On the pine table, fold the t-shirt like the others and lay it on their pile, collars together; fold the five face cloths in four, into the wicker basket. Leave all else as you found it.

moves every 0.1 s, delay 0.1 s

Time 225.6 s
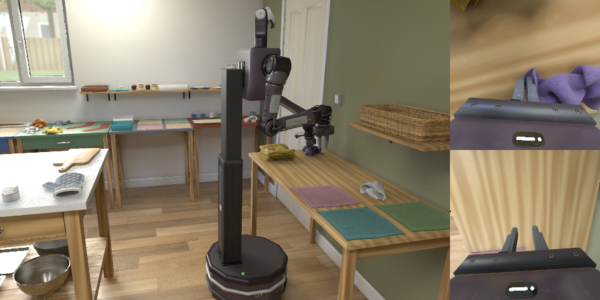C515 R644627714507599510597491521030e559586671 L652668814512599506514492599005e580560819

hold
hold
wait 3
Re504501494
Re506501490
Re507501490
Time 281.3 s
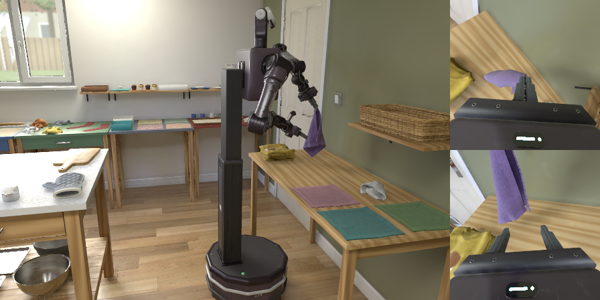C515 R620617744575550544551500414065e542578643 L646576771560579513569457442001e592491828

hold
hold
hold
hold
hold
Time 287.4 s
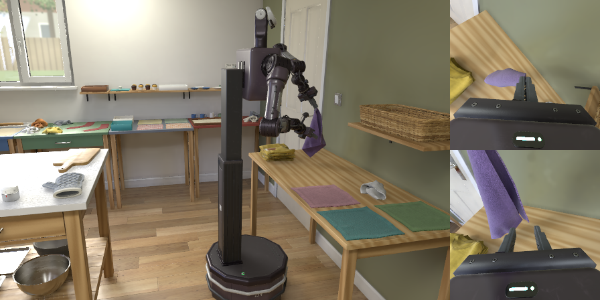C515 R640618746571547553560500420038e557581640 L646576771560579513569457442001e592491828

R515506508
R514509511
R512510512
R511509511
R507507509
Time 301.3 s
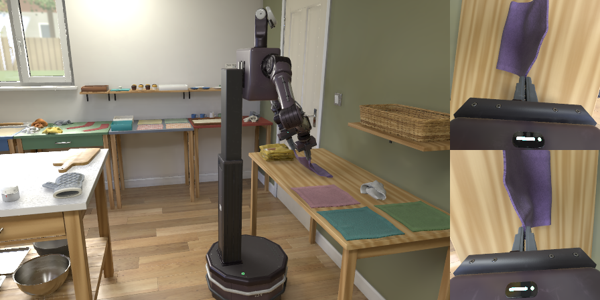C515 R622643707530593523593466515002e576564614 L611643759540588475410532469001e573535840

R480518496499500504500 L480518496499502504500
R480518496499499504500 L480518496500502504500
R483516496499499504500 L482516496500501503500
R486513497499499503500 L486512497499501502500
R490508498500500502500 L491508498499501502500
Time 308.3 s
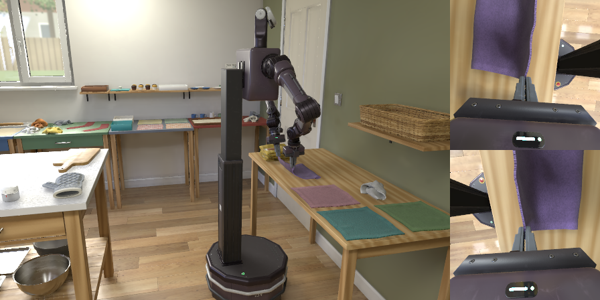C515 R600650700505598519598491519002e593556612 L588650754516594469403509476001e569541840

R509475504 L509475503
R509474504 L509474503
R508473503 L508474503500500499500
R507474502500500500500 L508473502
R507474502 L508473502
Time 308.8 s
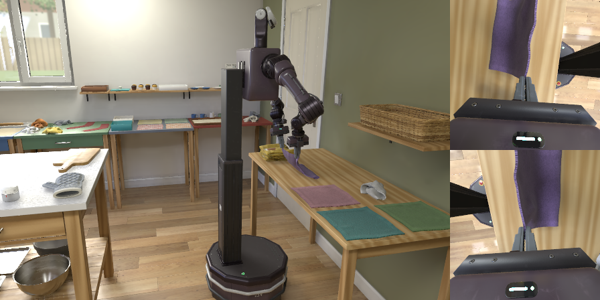C515 R605636702506598519598491519002e596555613 L593636756517594469403509476001e567533844

R507474502e514497507 L508473502
R507474501e516496507 L507474502
R507473501e519494508 L507474501
R506473501e521491509 L506474501
R506473501e522487508 L506472501
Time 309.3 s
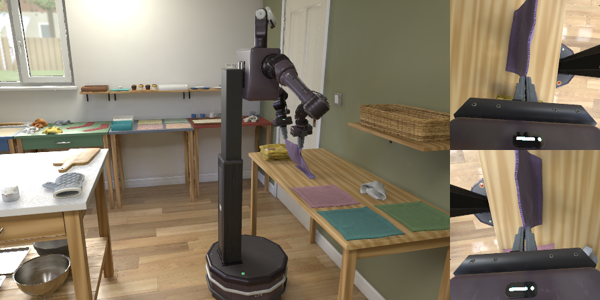C515 R610622703506598519598490519002e604552615 L598622757517593469403510476001e566526846

R506473501e522484507 L505472501
R504474501e525477508 L504474501
R503476501e524474506 L504477501
R503482501e517478503 L503482500
R501488500e510485503 L501488500
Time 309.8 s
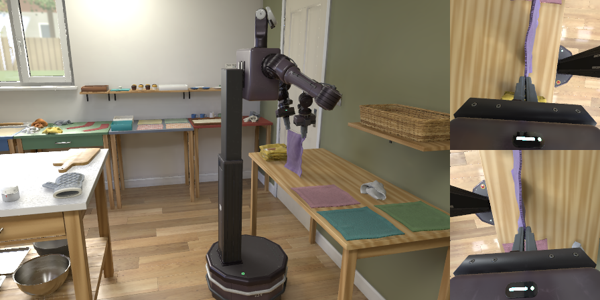C515 R613607704506598519598490519002e616542619 L601607758517593469403510476001e566519847

Re505492502 L500494500
R499498499 L499498499
hold
R499499500
hold
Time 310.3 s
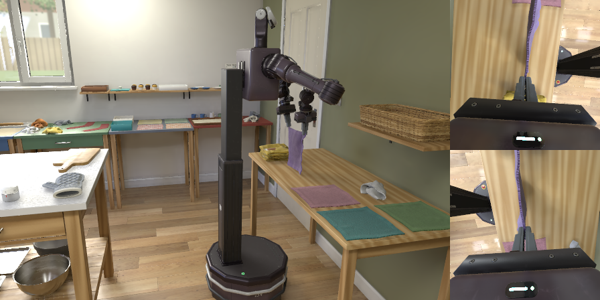C515 R614604704506598519598490519002e618537619 L602604758517593469403510476001e566517847

hold
hold
hold
hold
hold
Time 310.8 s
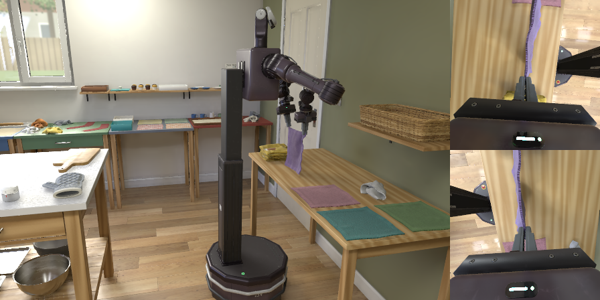C515 R614604704506598519598490519002e618537619 L602604758517593469403510476001e566517847

hold
hold
L499499500
hold
hold
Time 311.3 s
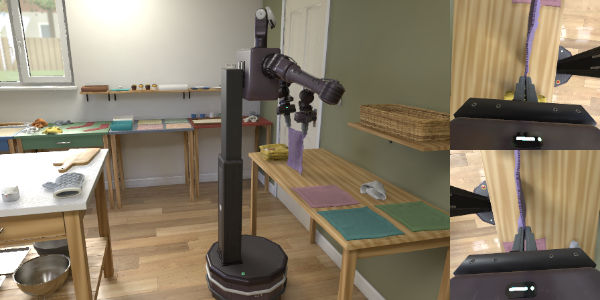C515 R614604704506598519598490519002e618537619 L602604758517594469403509476001e566517847

hold
hold
hold
hold
hold
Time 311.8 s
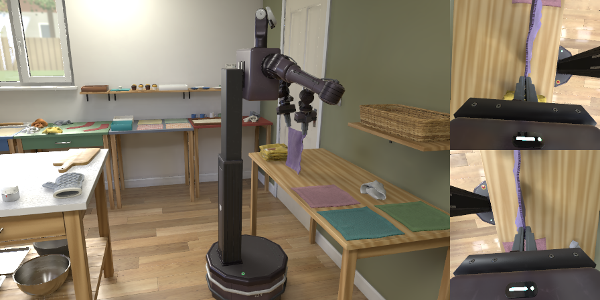C515 R614604704506598519598490519002e618537619 L602604758517593469403510476001e566517847

hold
hold
hold
hold
hold
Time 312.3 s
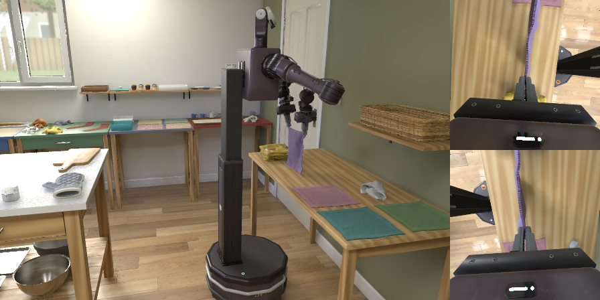C515 R614604704506598519598490519002e618537619 L602604758517593469403510476001e566517847

hold
hold
hold
hold
hold
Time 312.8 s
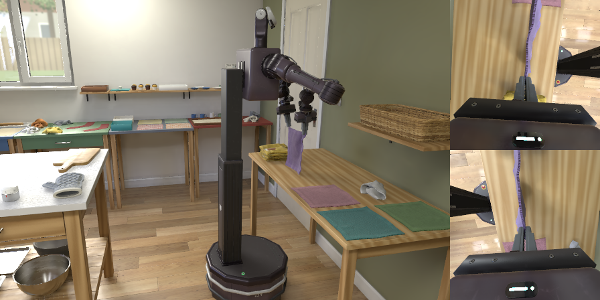C515 R614604704506598519598490519002e618537619 L602604758517593469403510476001e566517847

hold
hold
hold
hold
hold
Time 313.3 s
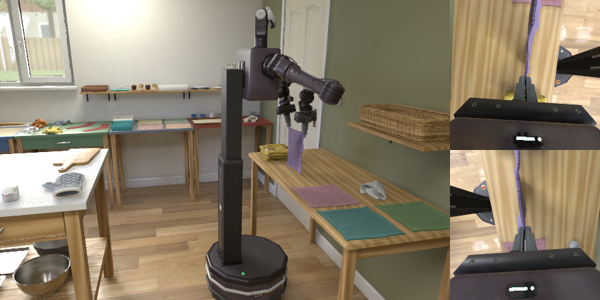C515 R614604704506598519598490519002e618537619 L602604758517593469403510476001e566517847

hold
hold
hold
hold
hold
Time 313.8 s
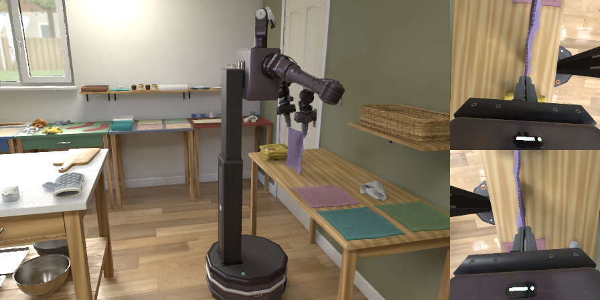C515 R614604704506598519598490519002e618537619 L602604758517593469403510476001e566517847

hold
hold
hold
hold
hold
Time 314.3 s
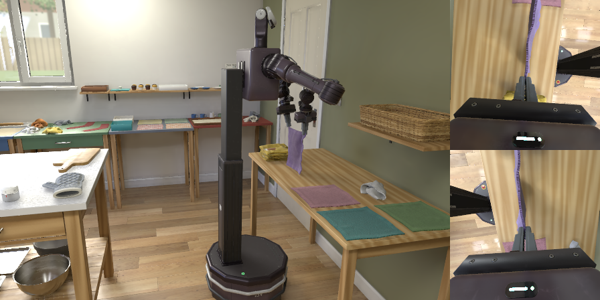C515 R614604704506598519598490519002e618537619 L602604758517593469403510476001e566517847

hold
hold
hold
hold
hold
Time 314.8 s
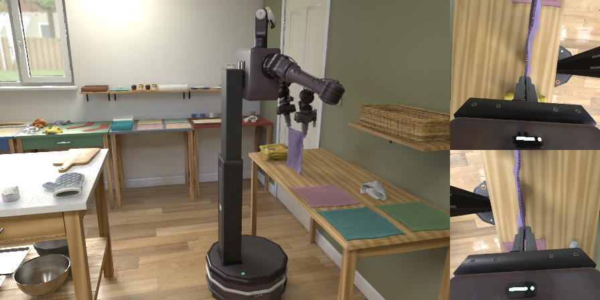C515 R614604704506598519598490519002e618537619 L602604758517593469403510476001e566517847

hold
hold
R499504500 L499504500
R500510500e500499502 L500510500
R502515501e501497501 L502515501
R505518501500500499500e502496500 L505519502
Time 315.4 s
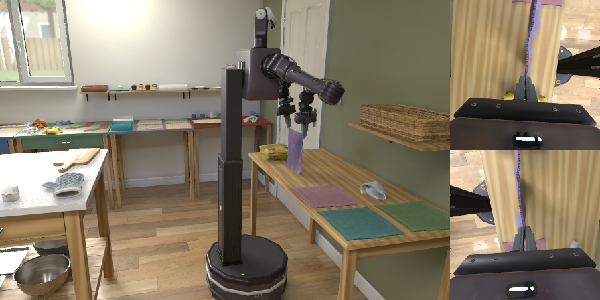C515 R614606704506598519598491519002e618538619 L602606758517594469403510476001e567518847

R510520502e502497501 L510520502
R514520503500500500500e502500502 L514519503
R518518504 L517518504
R520517505 L519518504
R519518505 L519518504
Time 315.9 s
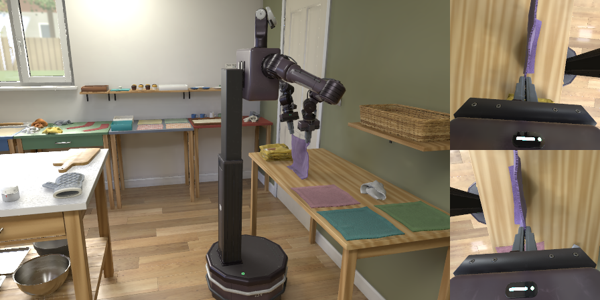C515 R621617706506598519598490519002e619537620 L609617760517594469403509476001e570522845

R518518504 L518518504500499499500
R516519503500500499500 L517519504e512505493
R516519503501500498500e498510505 L516520504500500499500
R516520503 L517519504500500498500
R516520503 L515520503
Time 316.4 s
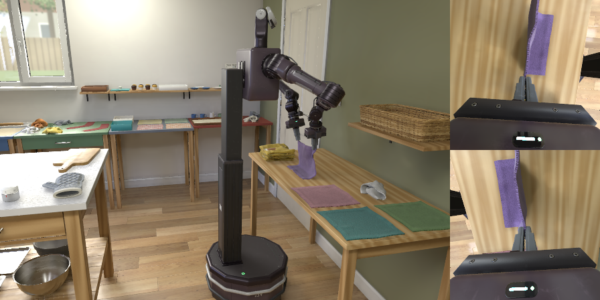C515 R631628708508598519597489519002e620541622 L620628762518593469404511475001e576526842

R516520504500501498500 L515520503501499499500
R515520504 L515521504501499499500
R514521503501500498500 L515521504500500498500
R514521503501500498500 L514521503500500498500
R513520503 L512520503501499498500
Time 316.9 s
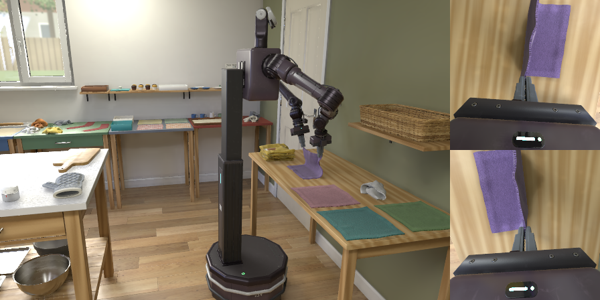C515 R641640710510598520597486518002e620546626 L629640764521593470404513475001e580532837

R512518503500500498500 L511518502501499498500
R508514502 L509514502
R504509501501500499500 L505509501500500499500
R501504500 L502504500
hold
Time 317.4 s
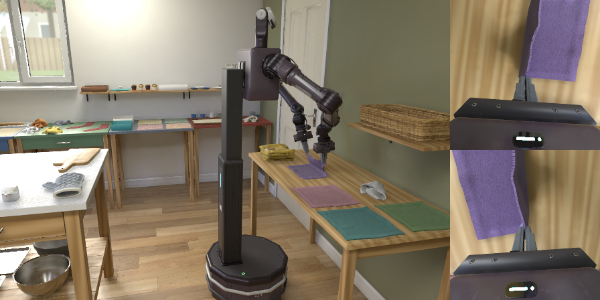C515 R646649711513597520597484518002e620550630 L635649765523593471405516474001e583537833

hold
hold
R496500499500501498500 L495499499500499498500
R492500497500501496500 L491500498501498497500
R487500495501501494500 L486501496501498495500
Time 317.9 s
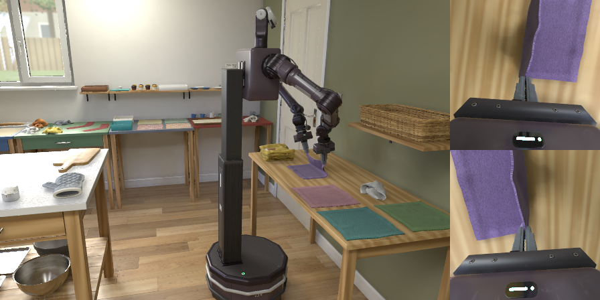C515 R646649711514597521597482518002e620550629 L634649765525592471405517473001e583537834

R483501494502501492500 L483501494501498492500
R480503493503501491500 L480503493502497491500
R480503493503502490500e489498487 L480503493502497491500
R480504493502502490500 L480504493502497491500
R481505493502502491500 L481505493502497491500
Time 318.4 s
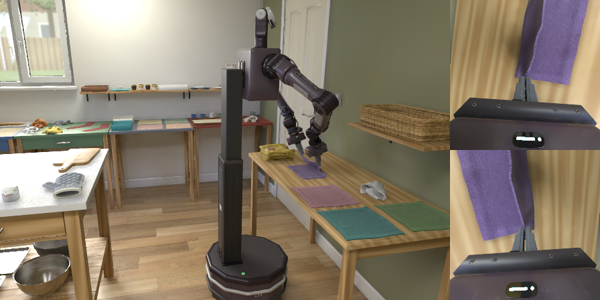C515 R637651708528593523594468514002e614549622 L625650762538589475410530469001e577540836

R481507493502502491500 L481507493502497492500
R481508492502501491500 L481509493502497492500
R482509493502501491500 L481510493501497492500
R483511494502502491500 L482511494501497492500
R483512494502502492500 L482512494502497492500
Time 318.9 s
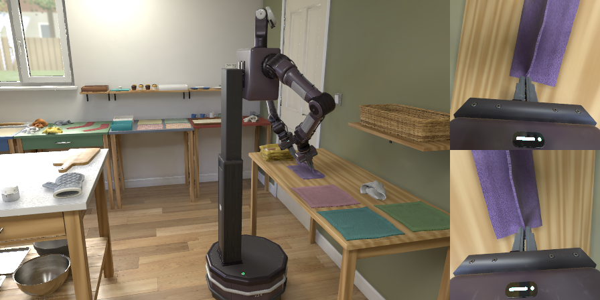C515 R627655704543587525588453511002e609552620 L615655758553583481417544466001e573548833

R483512495502502492500 L482512495502497492500
R485512496502502493500 L484512497501497493500
R486511497502501494500 L486512497501498494500
R489509498501501495500e497513512 L489510498501499496500
R493506499501501496500 L493506499500499497500
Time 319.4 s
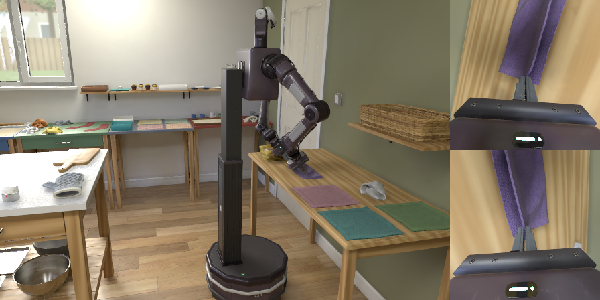C515 R618662701554580526581442507002e606560625 L606662756563576485425555463001e572560825

R497503500 L497503500500499498500
hold
hold
L499499500
hold
R496500499499500501500 L496501499500501501500
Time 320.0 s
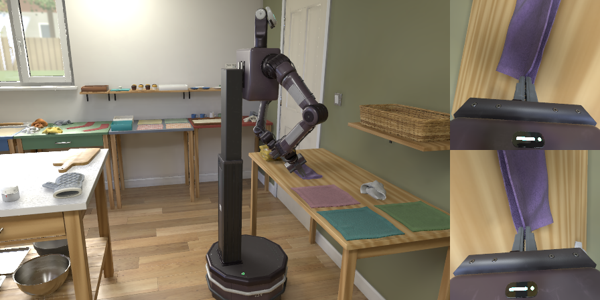C515 R616664701557578527579440506002e605563628 L605664755566574486427558463001e571563823

R494501498499500503500 L494502499500501503500
hold
R498500499 L498499500
hold
hold
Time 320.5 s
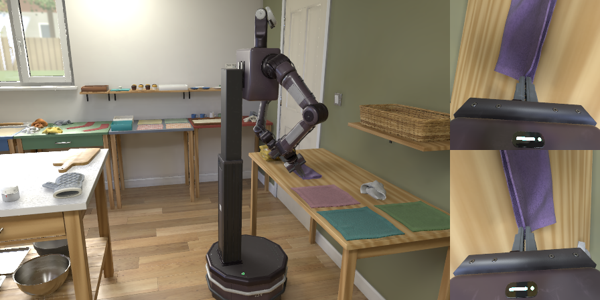C515 R615664701555580526581442507002e605562627 L603664755563576486425555463001e571562823

hold
R500498500500500500523 L499499500500500500525
L499498500
hold
R499499500
hold
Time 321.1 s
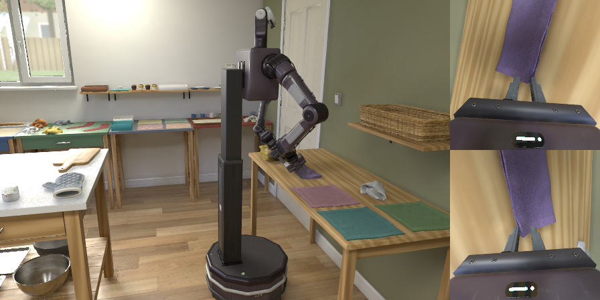C515 R615664701554580526581442507025e605562627 L603664755563576486425555463026e571562824

hold
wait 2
R495497499500499501500 L495497499499501501500
R490494498499499502500 L491494499499501502500
R487490497499499504500 L487490499499501504500
R485485497499499506500 L484486498499502506500e502486512
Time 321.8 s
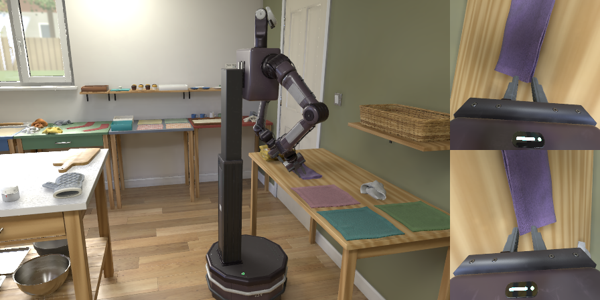C515 R613663700553581526582444508025e605561626 L601663755562577485424554464026e571561825

R487480497498499509500 L487480499498503508500
R490477498497499512500 L490477499498504511500
R494477500498500512500 L494477499497503512500
R495480500499503512500 L495479500497501511500
R498484502499508511500 L497482503498496509500
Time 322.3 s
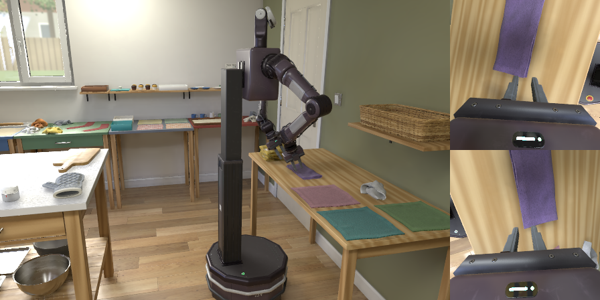C515 R607652699537590524591459511025e605551616 L596652754547586479414539466026e570549835

R500486505499513509500 L499484507499492508500
R501488509499516508500 L500486510499491508500
R502490513500516509500e498514509 L500488512499491507500
R503491514500516509500 L501489515499490507500
R504491515499516508500 L501490517499490507500
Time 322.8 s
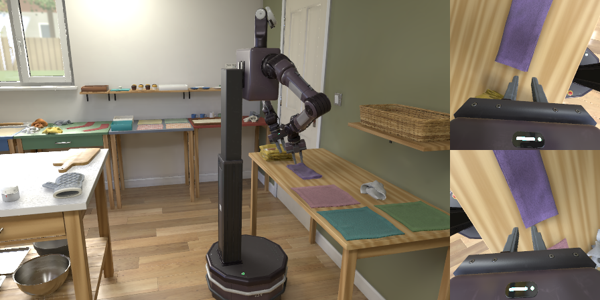C515 R608645703526595516596476488025e604552615 L595644758536591481415524454026e565541841

R504493516499516509500 L501491517499491507500
R505494517499517509500 L500491517499491508500
R505495516499517508500 L500491517499490508500
R505496515499516508500 L500491517500490507500
R504498513499516508500e508513530 L499491515500491506500
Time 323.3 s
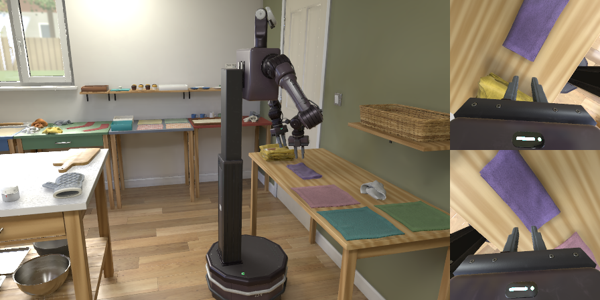C515 R612641712514599509591491459025e600567629 L596639768526596485422511438026e560535845

R503499512499517506500e515505526 L499491513500491505500
R504499511499517504500e516501522 L499491512500492503500
R504500510499518503500e520496519 L499491512500492502500
R503500510499518502500e524491517 L498491511500492501500
R504500510499518502500e523489517 L499491512501492501500
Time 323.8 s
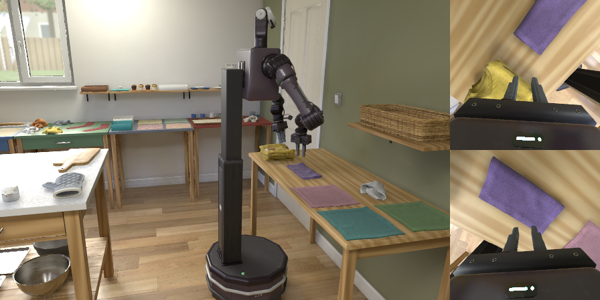C515 R614640720506600505573499432025e607570642 L596634776520597488433505426026e557530848

R504500509499518502500e520490517 L500491512501493501500
R504500509499518502500e516492516 L499492511501493501500
R503500509499518502500e513493515 L498493511501492501500
R503500508500518502500e511494514 L498492511500492501500
R503501508500517502500e508496512 L497493511500493501500
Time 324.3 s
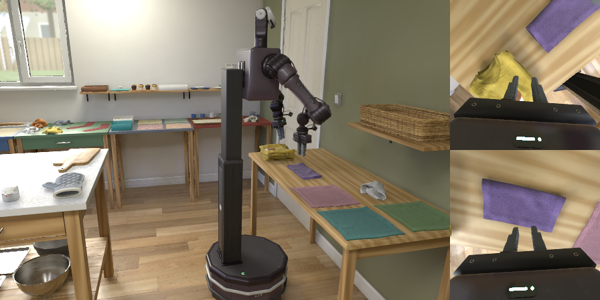C515 R617641725503600501546499411025e617565651 L596629783520598493445505417026e552526849

R502501507499515502500e506497512 L498493509501493501500
R502501505500511502500e505497509 L498495507501495501500
R501501502500508501500e504497505 L499497504500497501500
R500500500 L499498501
R499499500500501500500
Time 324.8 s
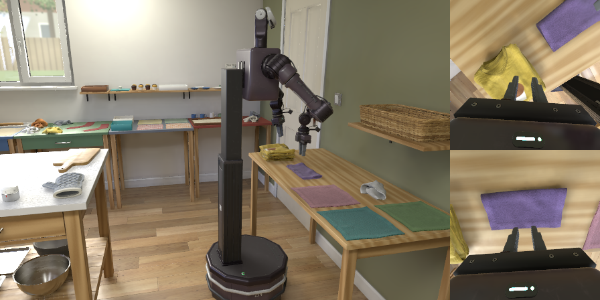C515 R618642729500600500522500402025e620564656 L595627788518598495454504411026e548524850

R499499499
hold
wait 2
R500500498
R500500497 L499500498
hold
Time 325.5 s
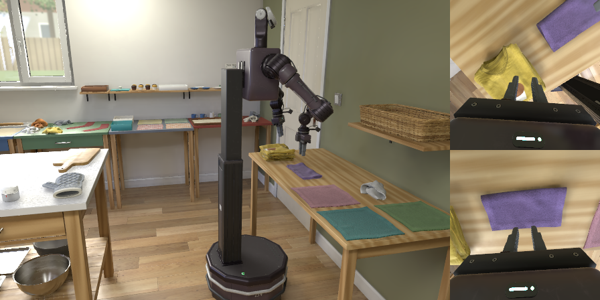C515 R618642729500600500521500402025e620563657 L595626788518598495454504411026e548523850

L499499498
hold
hold
R500500499500497500525e504496501
R500500499500493499500e507493502
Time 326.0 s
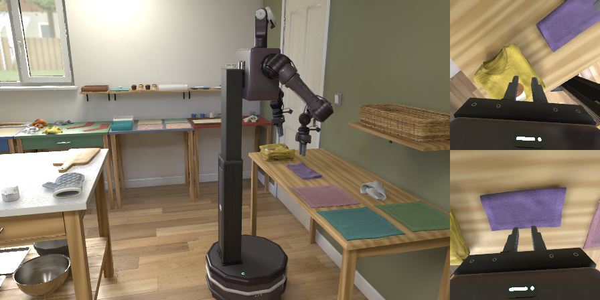C515 R618642729500600500522500402025e620563656 L595626788518598495454504411026e548524850

R500501499500489499500e510490503
R500501499499485499500e513487505
R500501499499483499500e515483507
R500502499499481498500e515481508
R500502499499481498500
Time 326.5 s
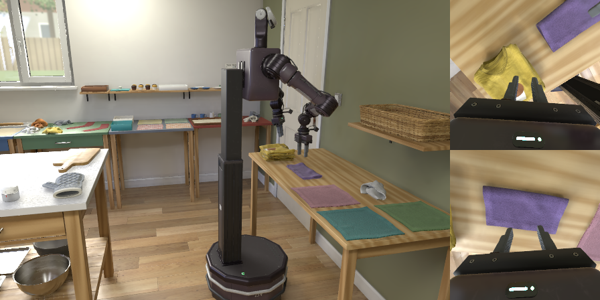C515 R619643729502600498546498411050e626557658 L595626788518598495454504411026e548524850

R500502499499481499500
R500502499500481499500
R500502499500481498500e505494503
R500502499499482498500
R500502499499482499500
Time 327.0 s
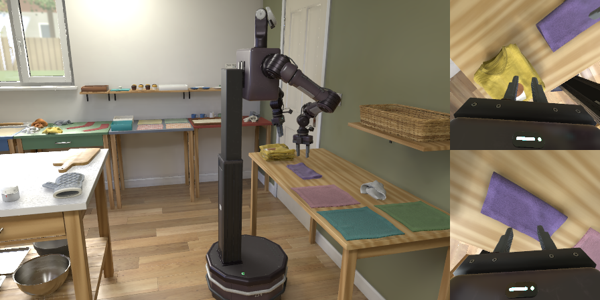C515 R620644729506600498575494434050e629553660 L595626788518598495454504411026e548524850

R500503499499481499500
R501503499499481498500
R501503499499481498500
R500503499500481498500
R500503499500482498500
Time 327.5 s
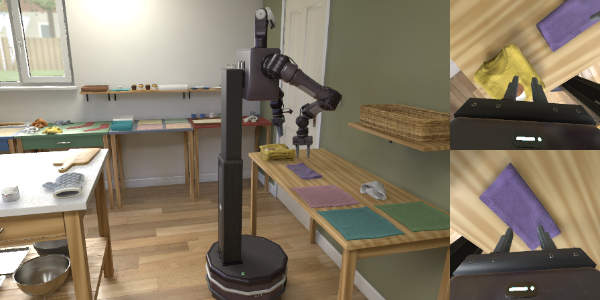C515 R620646729509600499593491465050e631551662 L595626788518598495454504411026e548524850

R500502500499482498500
R500502500499481499500
R500503500499481499500
R500504499499481498500
R500503500499481498500
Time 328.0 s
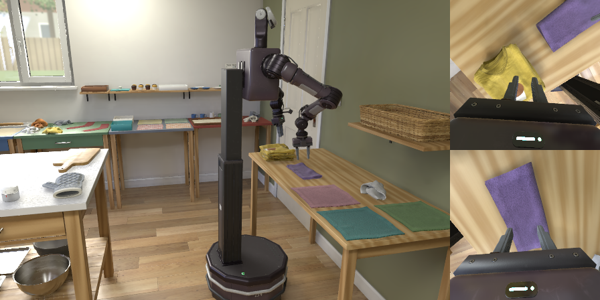C515 R620648729512599501599488500050e632549663 L595626788518598495454504411026e548524850

R500503499499481499500
R500503499498482499500
R501503499498482498500
R500503499497481498500
R500503499497481498500
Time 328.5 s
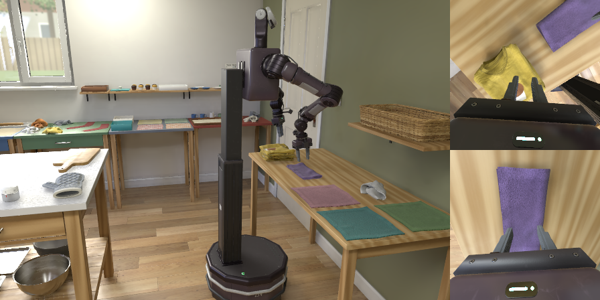C515 R621650729514599502592486536050e634546665 L595626788518598495454504411026e548524850

R500504499497482498500
R501504499497482498500
R500504499497481498500
R500504499497481498500e503493511
R500504499497482498500
